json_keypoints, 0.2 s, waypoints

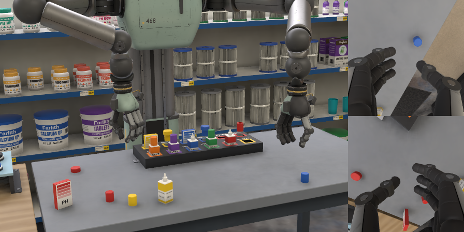R 344 -222 141, 1 1 -100, 77 64 1, 29, tips 0 -20 143, 23 20 146, 0 27 146, -23 21 146. L 585 265 132, 0 -1 -100, 96 29 0, 37, tips 0 28 145, 23 -26 146, 0 -27 147, -23 -26 147. Base. Camera 1869 -569 608, -92 31 -25, 33 94 -3
{"right": {"points": [343.1, -223.4, 261.4, 325.4, -237.7, 141.1, 362.8, -206.4, 141.7], "thumb": [0.0, -19.6, 143.4], "index": [23.0, 20.1, 146.1], "middle": [0.0, 26.8, 146.1], "ring": [-23.0, 21.1, 145.7]}, "left": {"points": [584.4, 265.5, 252.3, 612.1, 272.9, 132.3, 557.4, 256.2, 132.3], "thumb": [0.0, 28.1, 144.8], "index": [23.0, -26.4, 146.2], "middle": [0.0, -26.7, 146.6], "ring": [-23.0, -26.5, 146.5]}, "base": [0.0, 0.0, 0.000]}

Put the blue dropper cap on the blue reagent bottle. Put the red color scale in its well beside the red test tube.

{"right": {"points": [379.6, -273.0, 261.8, 360.7, -287.2, 141.6, 400.8, -258.2, 142.0], "thumb": [0.0, -24.6, 145.4], "index": [23.0, 23.1, 147.1], "middle": [0.0, 22.8, 147.1], "ring": [-23.0, 22.5, 146.1]}, "left": {"points": [611.2, 278.7, 221.5, 637.5, 290.9, 101.5, 586.3, 264.8, 101.4], "thumb": [0.0, 27.8, 144.9], "index": [23.0, -25.7, 146.1], "middle": [0.0, -26.9, 146.6], "ring": [-23.0, -26.1, 146.4]}, "base": [0.2, -0.1, 0.001]}
